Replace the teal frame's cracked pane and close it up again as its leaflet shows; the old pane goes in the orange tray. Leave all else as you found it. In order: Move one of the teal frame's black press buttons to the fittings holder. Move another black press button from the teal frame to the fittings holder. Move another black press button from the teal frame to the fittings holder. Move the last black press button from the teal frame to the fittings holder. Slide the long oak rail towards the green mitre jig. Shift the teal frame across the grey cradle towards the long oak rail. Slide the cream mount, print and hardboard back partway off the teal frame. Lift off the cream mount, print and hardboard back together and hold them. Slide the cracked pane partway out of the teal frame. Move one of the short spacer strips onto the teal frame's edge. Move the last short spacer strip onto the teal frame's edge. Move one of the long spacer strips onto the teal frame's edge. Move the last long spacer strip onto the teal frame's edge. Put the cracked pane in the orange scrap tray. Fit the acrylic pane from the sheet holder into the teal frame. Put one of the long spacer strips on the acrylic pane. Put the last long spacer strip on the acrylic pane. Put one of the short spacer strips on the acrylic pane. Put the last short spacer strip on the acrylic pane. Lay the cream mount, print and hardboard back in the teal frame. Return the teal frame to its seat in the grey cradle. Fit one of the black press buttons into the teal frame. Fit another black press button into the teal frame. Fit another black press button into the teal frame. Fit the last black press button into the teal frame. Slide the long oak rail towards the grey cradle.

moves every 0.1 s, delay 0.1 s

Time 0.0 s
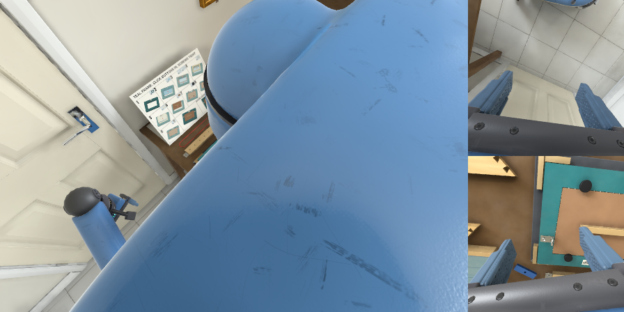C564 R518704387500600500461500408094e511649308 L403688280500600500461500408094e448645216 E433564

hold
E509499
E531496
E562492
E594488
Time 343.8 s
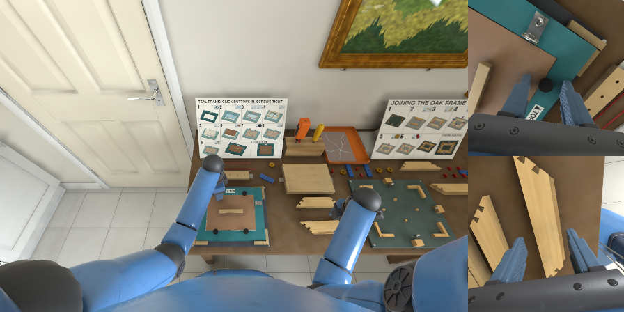C555 R600703310500600500504500400059e554654245 L481706343500600500465500594045e455650268 E500555

R500501500 L500498500
R500509501 L500487500
R500517501500499500500 L497476499
R500518501 L486478495
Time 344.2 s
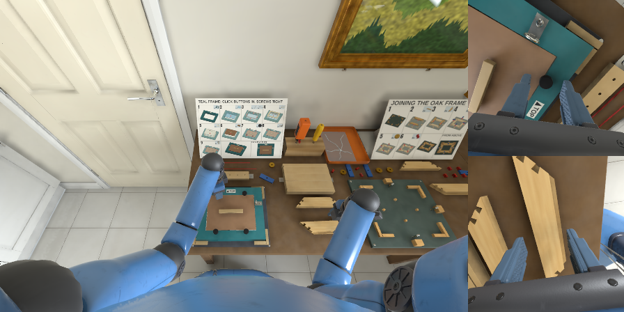C555 R600706310500600500504500400059e554654245 L481702343500600500465500594045e455650268 E500555

R500516500 L474486490
R500514500 L463494486
R500512499 L455500483
R500507500 L453502482
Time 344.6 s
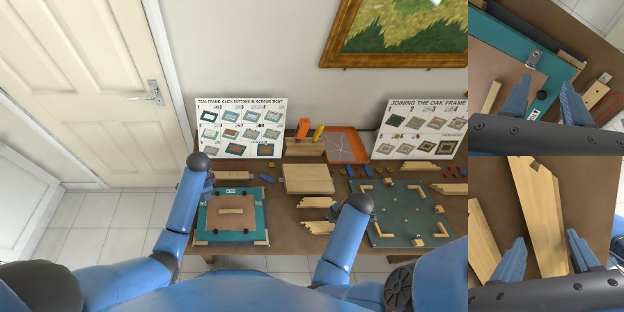C555 R600714310500600500505500400059e554654245 L465697337501600500465500594045e449652260 E500555

L453502483
R500500500 L453502483
L453502483
L454502483
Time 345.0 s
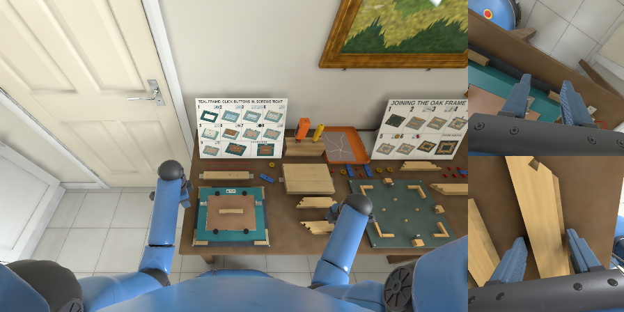C555 R600714310500600500505500400059e554654245 L444698329501600500465500594045e446654251 E500555

L455502484
L463502487
L474502491
L486501495
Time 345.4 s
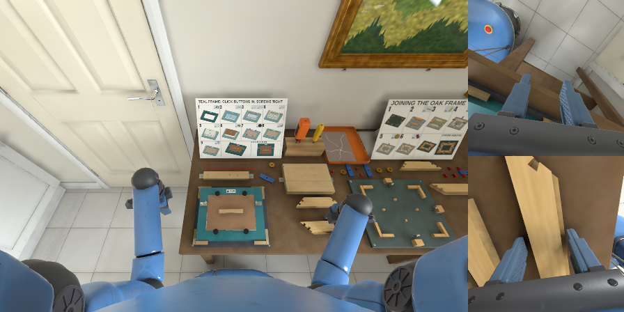C555 R600714311500600500505500400059e554654245 L428699324501600500465500594045e445654247 E500555

L496500499
hold
hold
hold
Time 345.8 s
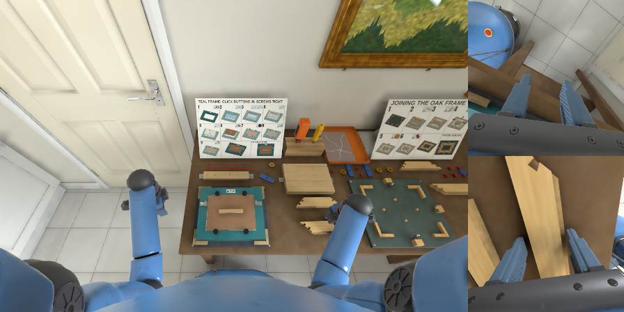C555 R600714310500600500505500400059e554654245 L427699323500600500465500594045e445654246 E500555

hold
R500500500500500500460
R500500500500500500460
R500499500500500500460
hold
R500500500500500500460
R500500500500500500460
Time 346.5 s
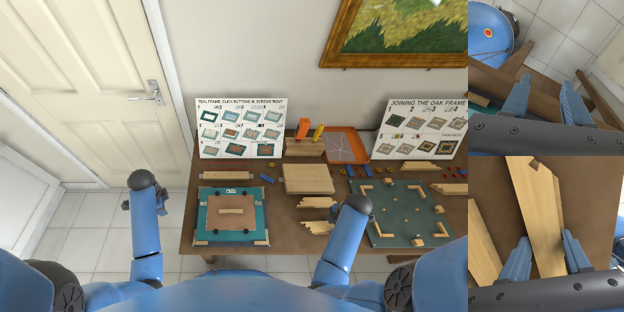C555 R600714310500600500505500400040e554654245 L427699323500600500465500594045e445654247 E500555

hold
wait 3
R500498500
R500493500
R497491498
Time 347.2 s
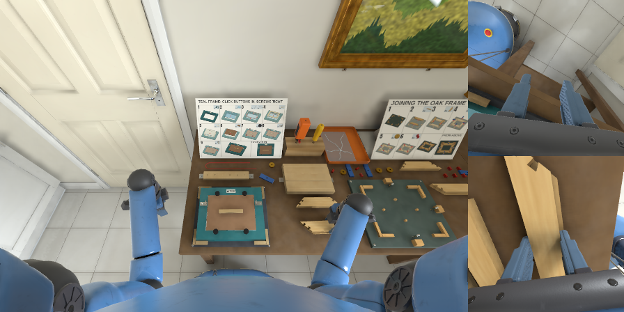C555 R600713310500600500505500400040e554654245 L427699323500600500465500594045e445654247 E500555

R491493495
R482496490
R473498486
R468499483
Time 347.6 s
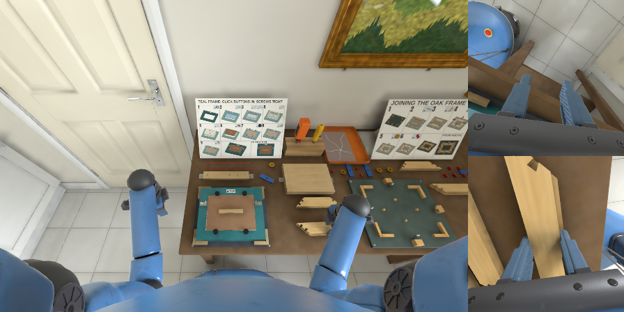C555 R592711306501600500505500400040e550654238 L427699323500600500465500594045e445654246 E500555

R466499481
R469501483500501501500
R475503486
R483505491
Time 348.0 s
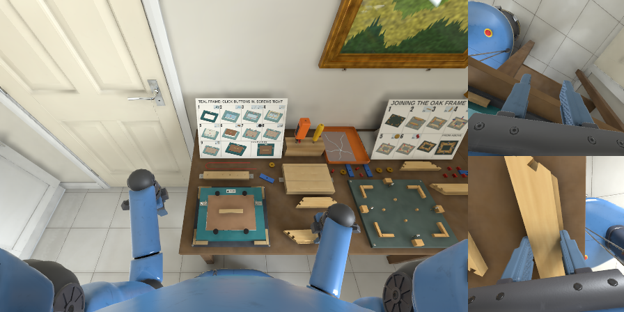C555 R579711299500600500504500400040e546652226 L427699323500600500465500594045e445654247 E500555

R492508496
R498507499
hold
hold
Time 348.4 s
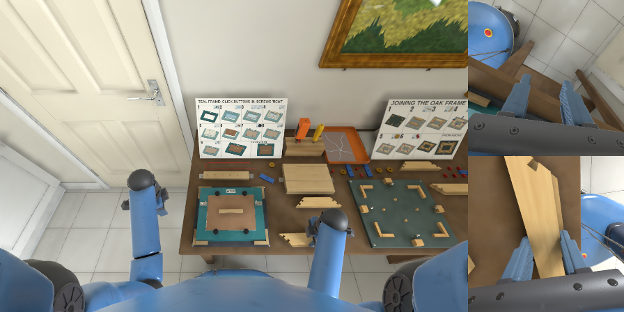C555 R577714298500600500504500400040e546651224 L427699323500600500465500594045e445654246 E500555

R500500500500500500518
hold
hold
hold
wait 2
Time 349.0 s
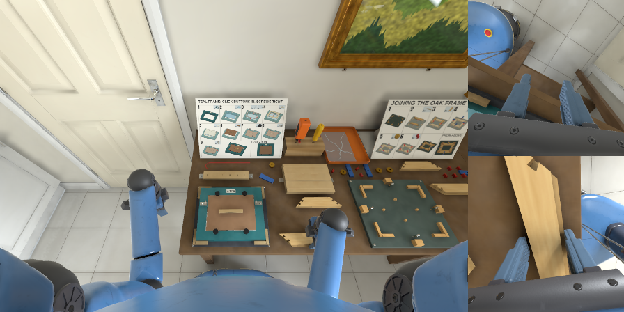C555 R577714298500600500504500400058e546651224 L427699323500600500465500594045e445654247 E500555

R500498500
R500487500
R501474501
R500467504
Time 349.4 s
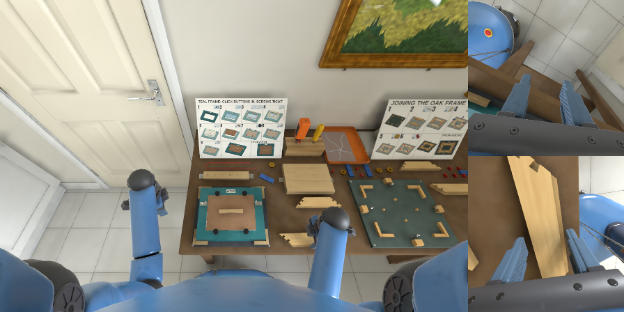C555 R577708298500600500504500400058e546651225 L427699323500600500465500594045e445654247 E500555

R500465507
R500466508
R500471507
R500483505
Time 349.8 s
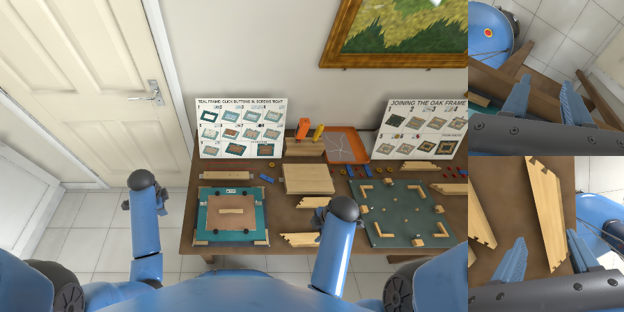C555 R577693301500600500504500400058e548652229 L427699323500600500465500594045e445654246 E500555

hold
hold
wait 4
R501500500
hold
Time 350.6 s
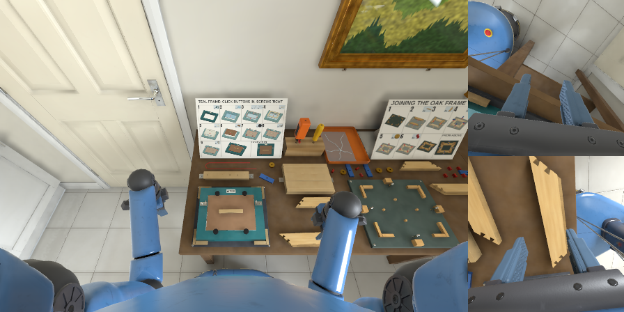C555 R577692302500600500504500400058e548653230 L427699323500600500465500594045e445654247 E500555

hold
hold
hold
hold
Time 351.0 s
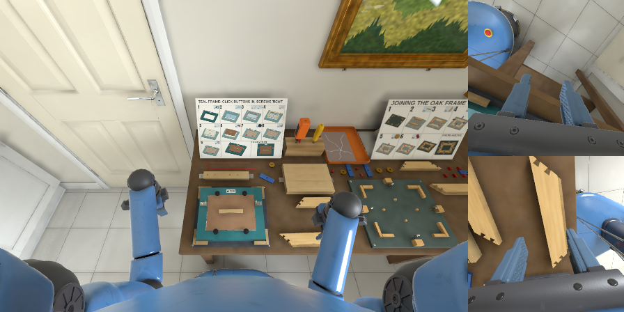C555 R577692302500600500504500400058e548653230 L427699323500600500465500594045e445654247 E500555

hold
hold
hold
hold
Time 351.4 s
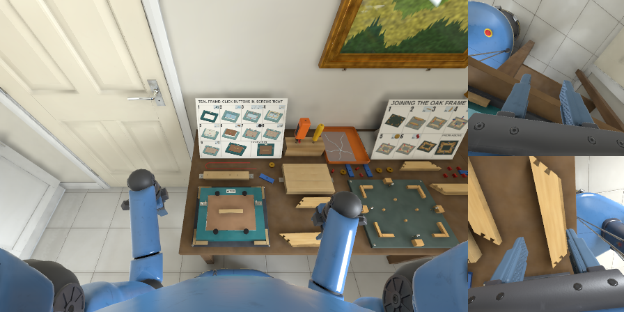C555 R577692302500600500504500400058e548653230 L427699323500600500465500594045e445654247 E500555

done
